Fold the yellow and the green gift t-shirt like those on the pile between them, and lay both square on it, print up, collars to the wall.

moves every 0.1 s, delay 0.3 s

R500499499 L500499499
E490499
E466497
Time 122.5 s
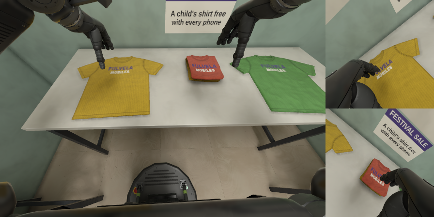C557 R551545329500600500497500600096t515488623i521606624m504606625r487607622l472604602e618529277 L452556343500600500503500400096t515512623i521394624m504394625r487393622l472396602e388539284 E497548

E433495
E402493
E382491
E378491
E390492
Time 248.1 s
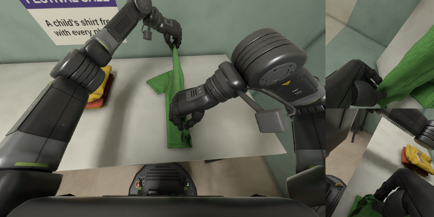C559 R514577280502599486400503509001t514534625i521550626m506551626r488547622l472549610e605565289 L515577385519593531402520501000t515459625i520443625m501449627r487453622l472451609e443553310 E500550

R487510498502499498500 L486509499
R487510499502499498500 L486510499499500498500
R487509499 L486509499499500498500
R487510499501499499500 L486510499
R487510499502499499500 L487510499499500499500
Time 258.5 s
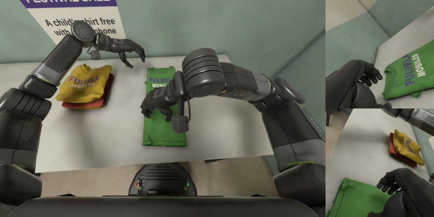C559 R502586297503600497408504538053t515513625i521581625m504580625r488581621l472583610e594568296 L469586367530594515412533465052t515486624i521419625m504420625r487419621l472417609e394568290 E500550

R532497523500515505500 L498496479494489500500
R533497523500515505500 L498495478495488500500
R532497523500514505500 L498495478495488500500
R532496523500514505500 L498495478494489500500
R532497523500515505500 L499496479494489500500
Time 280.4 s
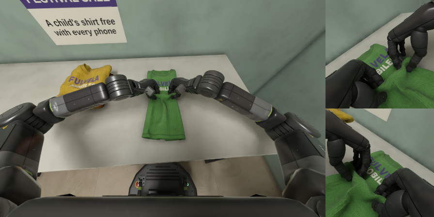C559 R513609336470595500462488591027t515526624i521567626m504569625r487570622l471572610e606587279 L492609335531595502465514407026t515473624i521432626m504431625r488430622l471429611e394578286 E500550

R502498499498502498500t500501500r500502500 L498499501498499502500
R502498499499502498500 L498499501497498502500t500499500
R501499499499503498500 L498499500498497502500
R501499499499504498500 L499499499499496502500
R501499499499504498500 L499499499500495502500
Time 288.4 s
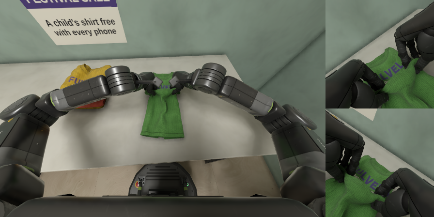C559 R515598336477597507477487596002t517535625i522553626m507552627r487547622l472549609e603582285 L491598335523597507480512403003t517467625i522449626m505449625r488454620l473451609e400574292 E500550

R500491498 L500491499
R500496499
hold
hold
hold
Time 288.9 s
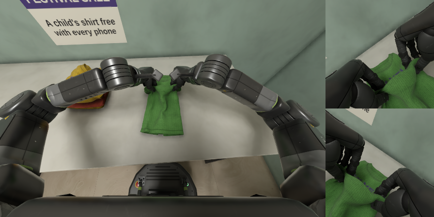C559 R515593336477597507477488596002t517535625i522553626m507552627r487547622l472549609e602579286 L491593335523597508480513403003t517467625i522449626m505449625r488454620l473451609e400572293 E500550

hold
L499500500
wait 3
R500492499501500500500 L500492499e500493502
R500484499 L500484499
R500480499 L499480499501500500500
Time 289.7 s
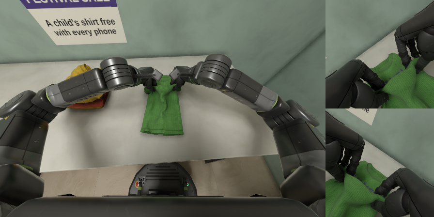C559 R515593336477597507477488596002t517535625i522553626m507552627r487547622l472549609e602579286 L491593335523597508480513403003t517467625i522449626m505449625r488454620l473451609e400572293 E500550

R500481499501500500500 L500481499
R500481499 L500481499501500500500
R500481499501500500500 L500480499
R500480499 L500480499501500500500
R500480499501500501500 L500481499
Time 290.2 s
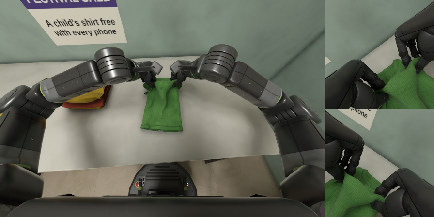C558 R515584336476597509477486596002t517535625i522553626m507552627r487547622l472549609e601575289 L491584336523597510480514403003t517467625i522449626m505449625r488454620l473451609e400567295 E500550

R500480499 L500481499501500500500
R500481499501500500500 L500481499
R500481499e495493506 L500480499501500500500
R500481499501500500500 L500481499501500500500
R500481499502500500500 L500481499
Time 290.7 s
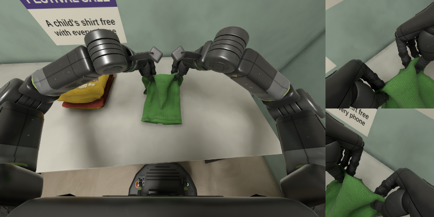C558 R514576336476597510477484596002t517535625i522553626m507552627r487547622l472549609e600570291 L491576335524597511480516403003t517467625i522449626m505449625r488454620l473451609e402563297 E500550

R500480499 L500480499501500500500e501487503
R500480499 L500480499502500500500
R500481499501500500500 L500481499
R500481499 L500481499
R500480499501500500500 L500481499501500500500
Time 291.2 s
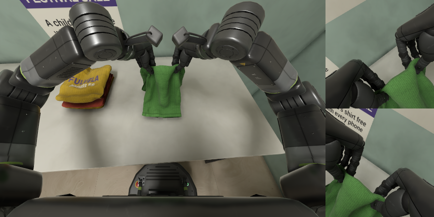C559 R514565336476596512477482596002t517535625i522553626m507552627r487547622l472549609e598565294 L491565335524596513480518404003t517467625i522449626m505449625r488454620l473451609e403556298 E500550

R500479499501500500500 L499480500
R500478500502500500500 L500478500502500500500
R500478500502500500500 L500477500
R500478500502500500500 L500478500502500501500
R500478500502500500500 L500478500502500501500
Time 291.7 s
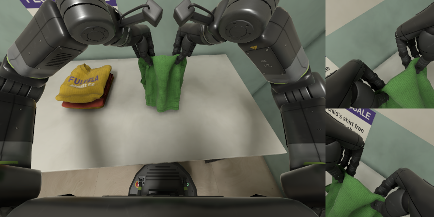C559 R514555336476596514477480595002t517535625i522553626m507552627r487547622l472549609e597559296 L491555336524596515480520404003t517467625i522449626m505449625r488454620l473451609e405551300 E500550

R500478500 L500478501502500500500
R500478500502500501500 L499478501502500500500
R500478501 L499478500502500500500
R500477501502500500500 L500477500502500500500
R500478500502500500500e493489503 L500478500502500500500
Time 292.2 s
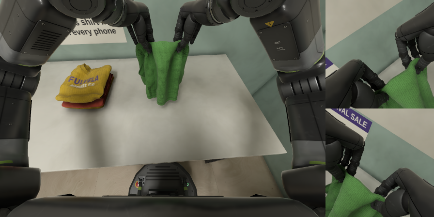C559 R514544337475595517477477595002t518535625i523553626m507552627r487547622l472549609e595552298 L491544337523596518480522405003t517467625i522449626m505449625r488454620l473451609e407545301 E500550

R500478500502500500500e493490503 L500478500502500500500
R500478500502500500500 L500478500502500500500
R500478500502500500500 L500478501502500500500
R500479500502500500500 L500479500502500500500
R500486500 L500486500
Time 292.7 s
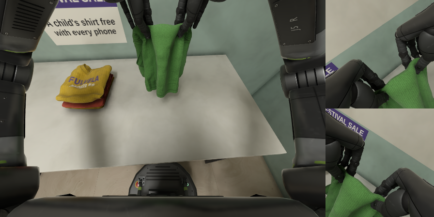C559 R514534338476595520477474594002t518535625i523553626m507552627r487547622l472549609e592546299 L491534337523595520480525405003t517467625i522449626m505449625r488454620l473451609e409539302 E500550

hold
hold
hold
hold
hold
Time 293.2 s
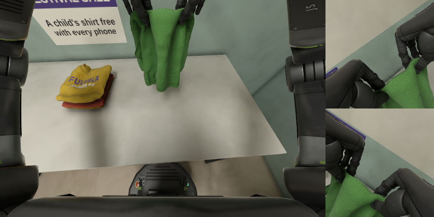C559 R514529338476595521477473594002t518535625i523553626m507552627r487547622l472549609e591542300 L491529338523595522480527406003t517467625i522449626m505449625r488454620l473451609e411536302 E500550

hold
hold
hold
hold
hold
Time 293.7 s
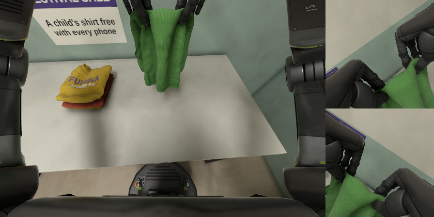C559 R514529338476595521477473594002t518535625i523553626m507552627r487547622l472549609e591542300 L491529338523595522480527406003t517467625i522449626m505449625r488454620l473451609e411536302 E500550

hold
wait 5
B500503500
B499511501
B499522502
B499532503
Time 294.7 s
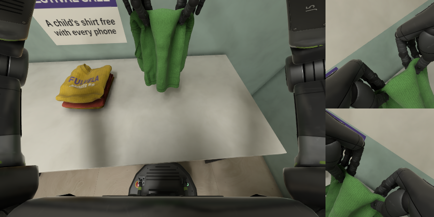C559 R514529338476595521477473594002t518535625i523553626m507552627r487547622l472549609e590542300 L491529338523595522480527406003t517467625i522449626m505449625r488454620l473451609e410536302 E500550

B498541504
B497548505
B497555505
B497560505
B496563506
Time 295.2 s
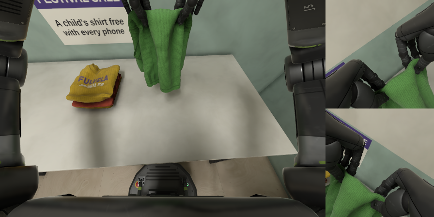C559 R514529338476595521477473594002t518535625i523553626m507552627r487547622l472549609e587542300 L490529338523595522480527406003t517467625i522449626m505449625r488454620l473451609e406536301 E500550

B496563506
L499499498 B497563506
B497563506
B497560506
B497555505
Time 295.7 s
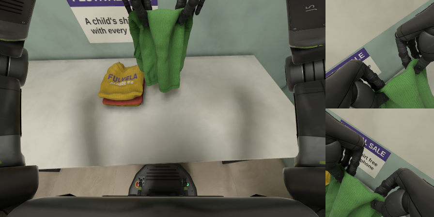C558 R514529338476595521477473594002t518535625i523553626m507552627r487547622l472549609e591542300 L491529338523595522480527406003t517467625i522449626m505449625r488454620l473451609e411536302 E500550

B497548504
B497541504
B498531503
B499521502
B500512501
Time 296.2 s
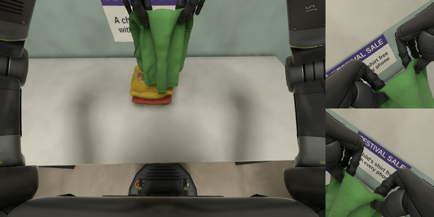C559 R515529338476595521477473594002t518535625i523553626m507552627r487547622l472549609e590542300 L491529338524595522480527406003t517467625i522449626m505449625r488454620l473451609e410536301 E500550

hold
hold
hold
hold
hold
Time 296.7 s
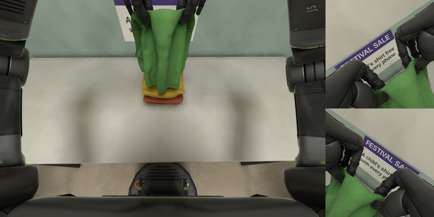C559 R515529338476595521477473594002t518535625i523553626m507552627r487547622l472549609e592542299 L492529338523595522480527406003t517467625i522449626m505449625r488454620l473451609e411536302 E500550

hold
hold
hold
hold
hold
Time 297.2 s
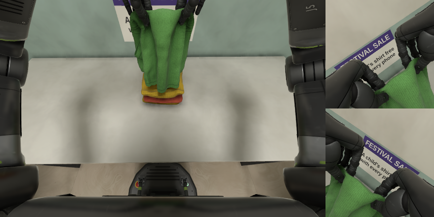C559 R514529338476595521477473594002t518535625i523553626m507552627r487547622l472549609e591542300 L491529338523595522480527406003t517467625i522449626m505449625r488454620l473451609e411536302 E500550

hold
hold
hold
hold
hold
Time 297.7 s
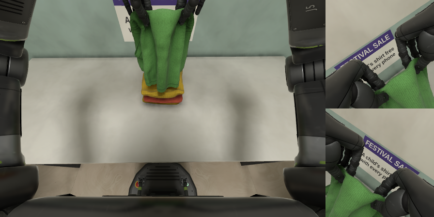C559 R514529338476595521477473594002t518535625i523553626m507552627r487547622l472549609e591542300 L491529338523595522480527406003t517467625i522449626m505449625r488454620l473451609e411536302 E500550

hold
hold
hold
R500499506501500499500 L500499506501501501500
R500499514502499499500 L500499514502502501500
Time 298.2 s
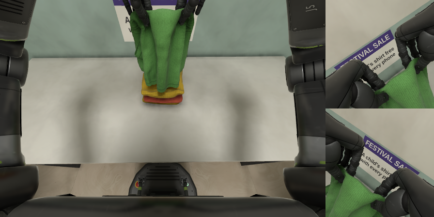C559 R514529338476595521477473594002t518535625i523553626m507552627r487547622l472549609e591542300 L491529338523595522480527406003t517467625i522449626m505449625r488454620l473451609e411536302 E500550

R500499518502499499500 L500500519502502501500
R500500518502499499500 L500500519502502501500
R500499518503499498500 L500499518502502502500
R500499517 L500498518503502502500
R500498517503500499500 L500498518503502501500
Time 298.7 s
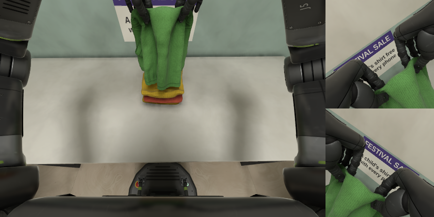C559 R514529345477595523476471593002t518535625i523553626m507552627r487547622l472549609e590543300 L491529345522595523477528407003t517467625i522449626m505449625r488454620l473451609e411537302 E500550

R501499518503500498500 L501499518503503501500
R500499518 L500500518
R500499517502499499500 L500500518502502502500
R500499517503499499500 L500499518503502502500
R501499517503499498500 L500499517503502501500
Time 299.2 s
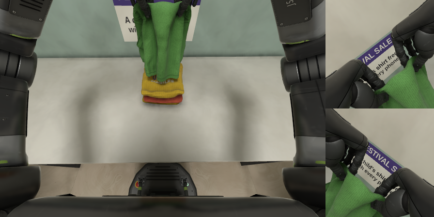C559 R515529355480594527474469591002t518535625i523553626m507552627r487547622l472549609e588542301 L492529355521594526472531409003t517467625i522449626m505449625r488454620l473451609e413538303 E500550

R501499517 L500499517503502501500
R500499517502499499500 L500499518502502501500
R500500516503499499500 L500499517502502502500
R500500516503499498500e493503503 L500499516
R501500515 L501499515503501501500
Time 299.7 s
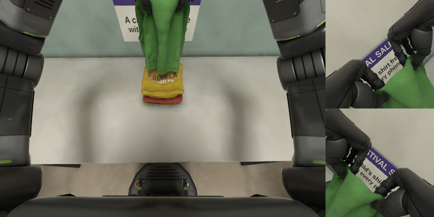C559 R515529364481594529472467590002t518536625i523553626m507552627r487547622l472549609e586542301 L492530364520594529469534411003t517467625i522449626m505449625r488454620l473451609e416539304 E500550

R500499515502499499500 L501500515503501501500
R501499515502499499500 L500500515502501501500e504498501
R500500515502499499500 L500500515502501501500
R500500515502499498500 L500499514502501502500
R500500515503499498500 L500500514502501502500
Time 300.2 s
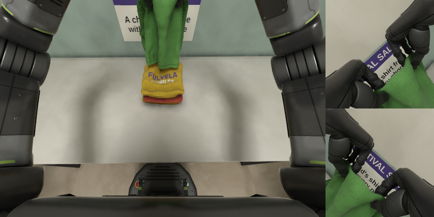C559 R515530373483593532469464588002t518536625i523554626m507552627r487547622l472549609e583542302 L492530374518593532465536413003t517467625i522449626m505449625r488454620l473451609e419538305 E500550

R501499514 L501500515502501501500
R501499514502499499500 L500500515502501501500
R500499515502499499500 L500500515502501501500
R500500515502499499500 L500500515503501501500
R501500515502499499500 L500500515503501501500
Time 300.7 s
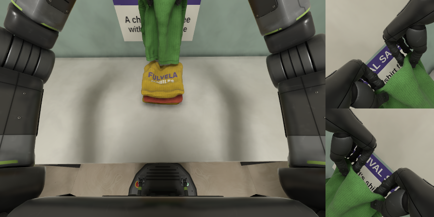C559 R516530381485593535467462587002t518536625i523554626m507552627r487547622l472549609e580541303 L493530382516593534463538415003t517467625i522449626m505449625r488454620l473451609e422538306 E500550

R501500515503499498500 L500500515502501502500
R500500514 L500499514502501502500
R500500514502499499500 L500499514
R500499514502499499500 L500500514502500501500
R501499514502499499500 L500500514502501501500
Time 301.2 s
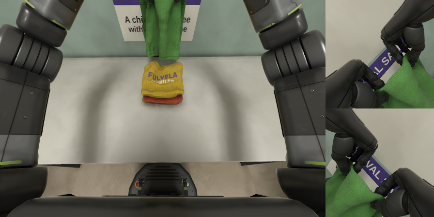C559 R516531390487592538464460584002t518536625i523554626m507552627r487547622l472549609e576540304 L493531391515592537460540417003t517467625i522448626m505449625r488454620l473451609e427537307 E500550

R501499508502500499500t502537482 L500499508502501501500
L500498502
Li496523489
hold
R500499499
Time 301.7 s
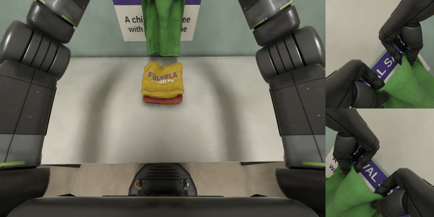C559 R516531396488591540463459583002t518536625i523554627m507553627r487547622l472549609e573539305 L493531397514591539459541419003t517467625i522448626m505449625r488454620l473451609e431536307 E500550

hold
hold
L500499499
hold
hold
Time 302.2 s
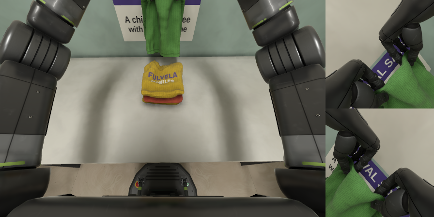C559 R516531396488591540463459583002t518536625i523554627m507553627r487547622l472549609e573539305 L493531397514591539459541419003t517467625i522448626m505449625r488454620l473451609e431537307 E500550

hold
hold
hold
hold
hold
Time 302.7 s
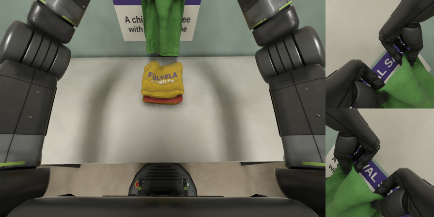C559 R516531396488591540463459583002t518536625i523554627m507553627r487547622l472549609e573539305 L493531397514591539459541419003t517467625i522448626m505449625r488454620l473451609e431537307 E500550

hold
hold
hold
hold
hold
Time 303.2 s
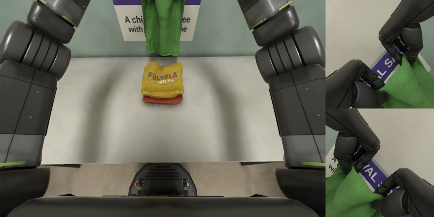C559 R516531396488591540463459583002t518536625i523554627m507553627r487547622l472549609e573539305 L493531397514591539459541419003t517467625i522448626m505449625r488454620l473451609e431537307 E500550

hold
hold
hold
hold
hold
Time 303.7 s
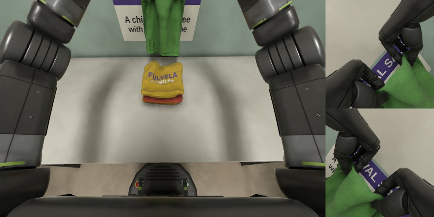C559 R516531396488591540463459583002t518536625i523554627m507553627r487547622l472549609e573539305 L493531397514591539459541419003t517467625i522448626m505449625r488454620l473451609e431537307 E500550

hold
hold
R500502498 L499502498
R499505498 L499505498
R499507498 L498508498
R499508497 L498508498
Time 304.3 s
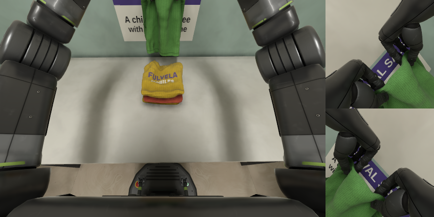C559 R516532396488591540463459583002t518536625i523554627m507553627r487547622l472549609e573539305 L493532397514591539459541419003t517467625i522448626m505449625r488454620l473451609e430537308 E500550

R500508496 L499507496
R500507495 L499506494
R500505492 L499506492
R500505490e503509500 L499506490500499500500
R500505488 L499505488
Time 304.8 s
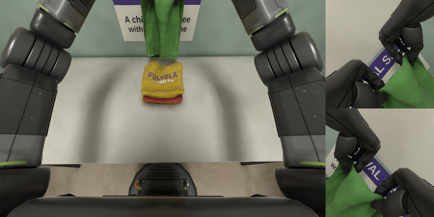C559 R516536395488591540463459583002t518536625i523554627m507553627r487547622l472549609e575542305 L493536395514591539459541419003t517467625i522448626m505449625r488454620l473451609e428540307 E500550

R500505486499499500500 L500505487
R501505486 L500506486
R501505486 L500505486e490503498
R500505486 L499504486
R500506486 L499505486
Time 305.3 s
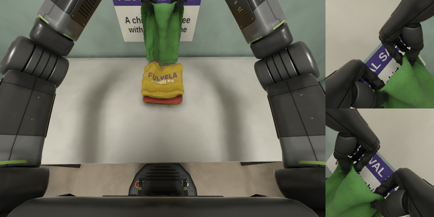C559 R515540390488591539462459583002t518536625i523554627m507553627r487547621l472549609e579547304 L492540391514591539459541419003t517467625i522448626m505449625r488454620l473451609e423544307 E500550

R500506487 L500507487
R500508487 L500508487499500500500
R500509487499501500500 L500510487
R500510486 L499510487
R500510487 L499510487
